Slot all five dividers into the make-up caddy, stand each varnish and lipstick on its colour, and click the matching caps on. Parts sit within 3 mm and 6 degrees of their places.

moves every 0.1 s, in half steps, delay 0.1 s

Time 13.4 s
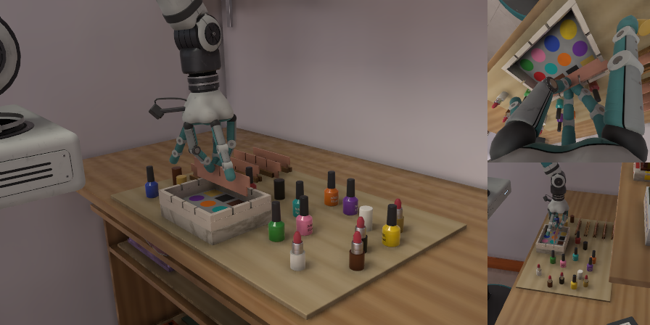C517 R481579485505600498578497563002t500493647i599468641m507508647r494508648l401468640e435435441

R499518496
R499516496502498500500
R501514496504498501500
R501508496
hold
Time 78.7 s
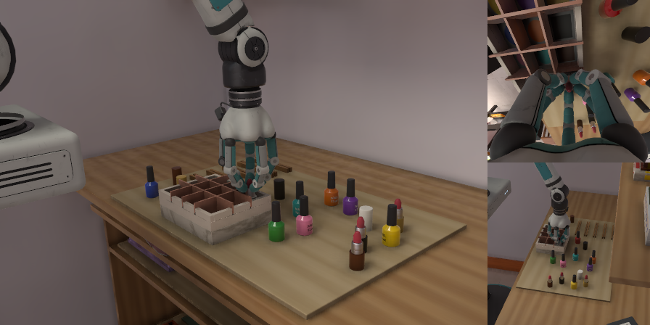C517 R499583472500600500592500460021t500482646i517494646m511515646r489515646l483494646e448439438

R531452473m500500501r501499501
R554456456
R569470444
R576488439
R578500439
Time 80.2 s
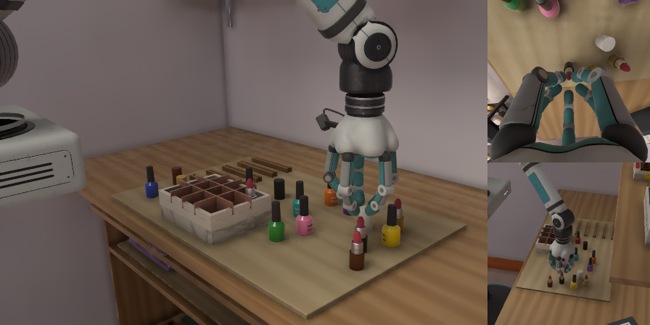C517 R544583438499600501592501460025t500480647i519494646m512517647r488516647l481493647e470452423

hold
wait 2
R498498500
R498496502
hold
hold
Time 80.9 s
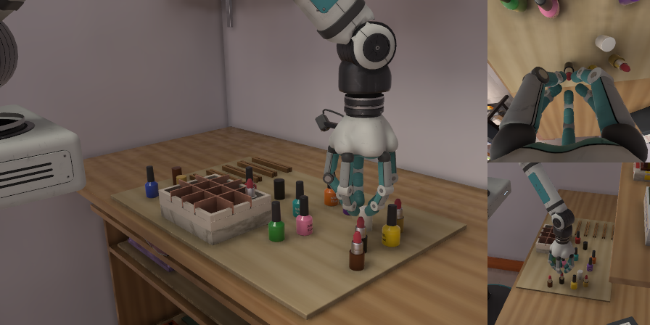C517 R544583438500600500592500460025t500480647i519494646m512517647r488516647l481493647e470452424

hold
R498526498t500503500i497501500m498496500r502497500l504501500
R497550496t500505500i496501500m497495500r503496500l505502500
R498542498t500505500m497495499r503496500l505502500
R498518498t500505500i496502500m497496499r503495499l506502499
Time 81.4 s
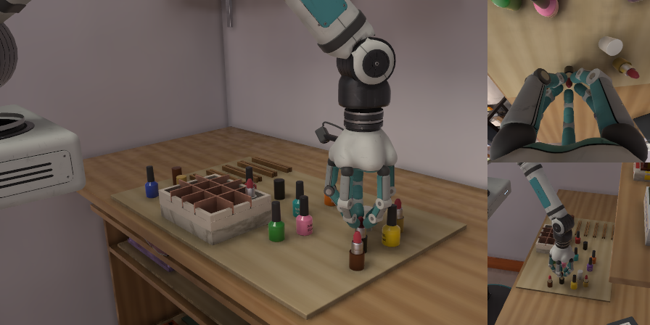C517 R544588438500600500592501460020t500482647i517494646m511514647r489515647l483494647e472455424

R498504498t500504500i496502500
Rt500501499i499501499r502498499l502501499
Rt500503498i495501497m496495497r504495497l506502497
R498496500t500504497i494502496m495493495r505494496l507502496
R494476503
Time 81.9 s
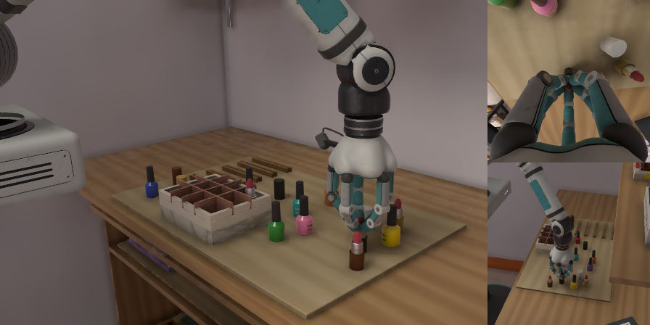C517 R544591438500600500592500460011t500487646i513496646m508511647r492511646l488496646e473456424

R487454508t500505497
R471440524i494502497m495494496r504495496l507503496
R453436539
R440440551
R433450558
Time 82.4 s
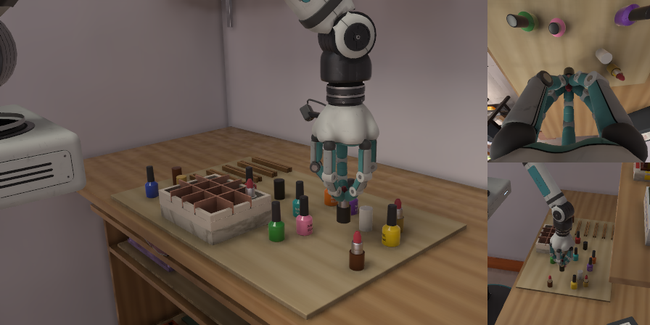C517 R536577445500600500592500460009t500487646i512496645m508510646r493510645l489496646e465447425

R430460560
R428464561
R428468561
R428472561
R428476561
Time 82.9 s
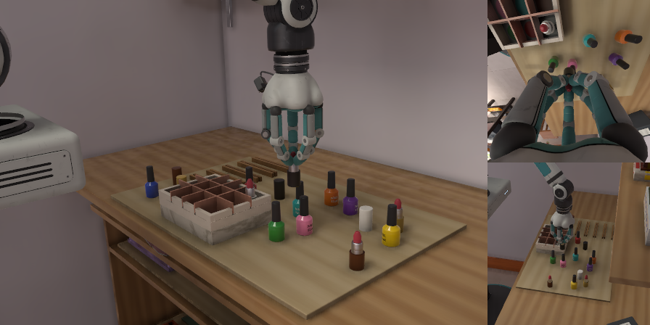C517 R517567462500600500592500460009t500487645i512496645m508510646r493510645l489496646e449437430

R428478563
R426480563
R424484561
R426490561
R431496558
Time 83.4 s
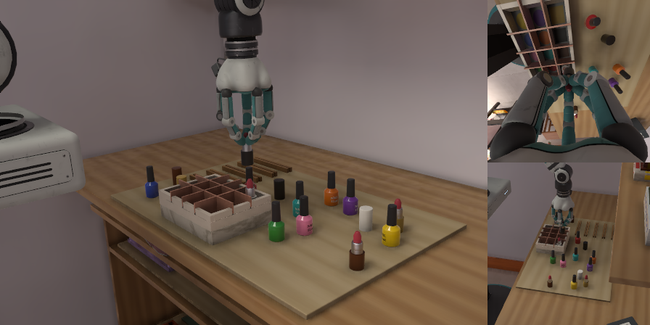C517 R496562479500600500592500460009t500487645i512496645m508510646r493510645l489496646e436432433

R446508546
R464516529
R482510513
R494502501
hold
